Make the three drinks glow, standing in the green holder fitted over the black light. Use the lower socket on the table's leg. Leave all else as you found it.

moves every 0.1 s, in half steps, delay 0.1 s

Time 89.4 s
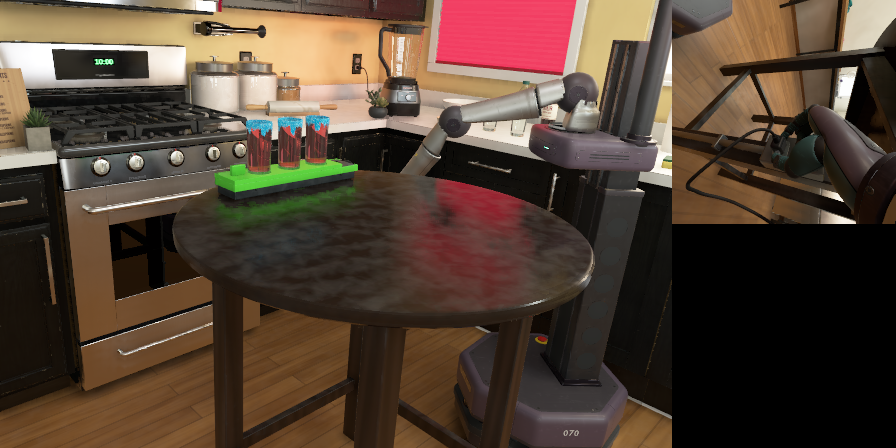C519 R549674658451575455566498425020t516523624i515572625m506545564r490542557l478541552e596557682

R554420547500510500500i500501500m500499508r500499506l501499505
R562398554500520500500m500500505
R565380554500530500500m500500504r500499505l501499504
R562370551502542501500r500500502l500500502e529336570
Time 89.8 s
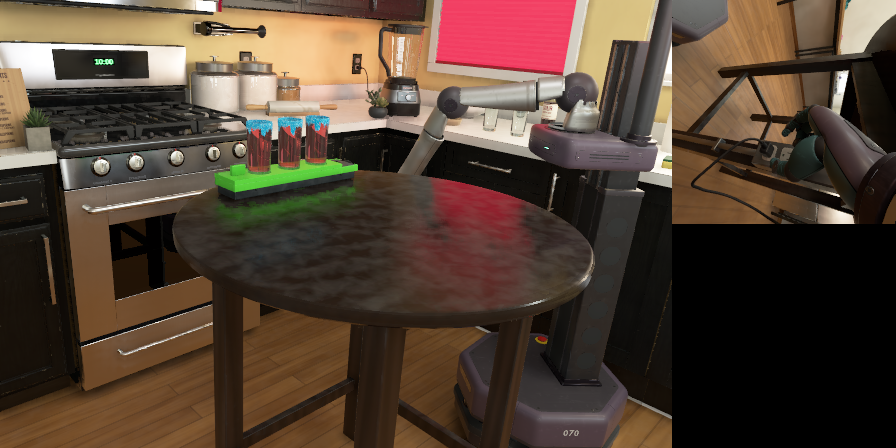C519 R557661665448574458561498421025t515520624i515575625m506543573r490541564l479540557e595536690

R558364546500550503500r500500502l500500502e544336568
R555362540500554503500l500500501e558340561
R551360536499554502500e566346547
R545356531500554500500
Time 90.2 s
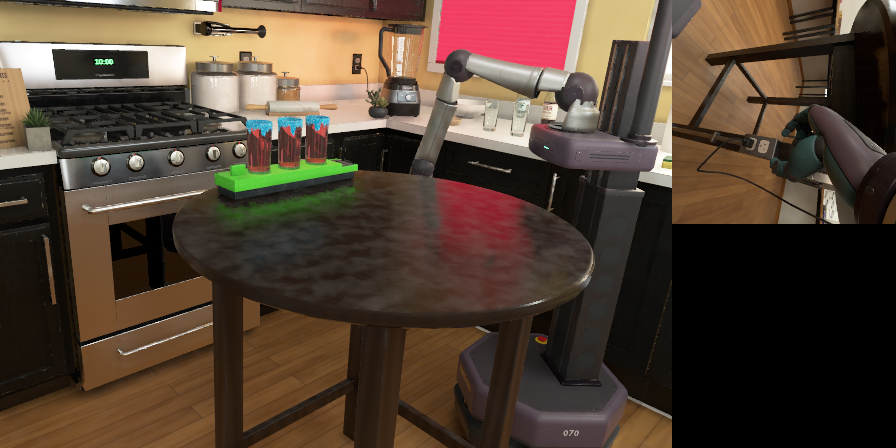C519 R567636675436574478533500405025t515519624i515575625m506543574r490541566l479539560e603509700

R539354526500554500500
R531352519502554501500
R524350513500554503500
R514348505499554502500
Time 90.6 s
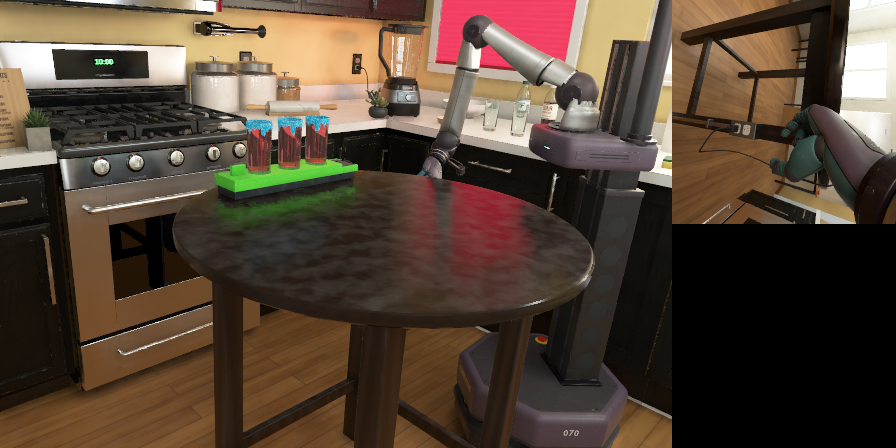C519 R572614679432573496506500400025t515519624i515575625m506543574r490541566l479539560e616484700

R504348498497552500500
R485352487495552496500
R462360477490550494500
R431378464481546489500
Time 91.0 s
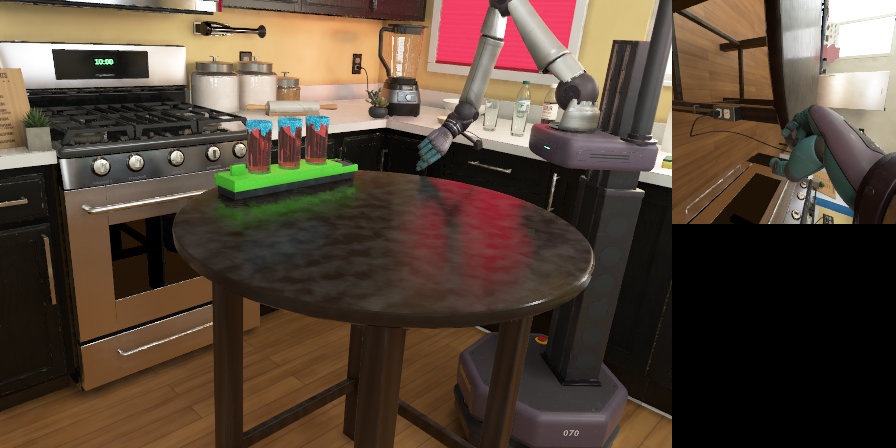C519 R571590679435574516476499403025t515519624i515575625m506543574r490541566l479539560e631462687

R403400456473542485500
R382426447469536481500
R369446444466530481500
R363460441465528480500
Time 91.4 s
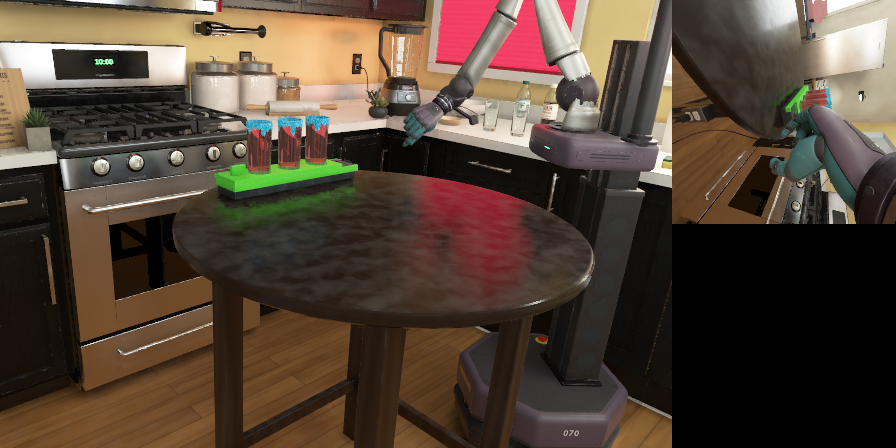C519 R556574672446582519453489412025t515519624i515575625m506543574r490541566l479539560e635456678

R361466443463526481500
R366468444465526483500
R376470448466524484500
R401476456472520486500
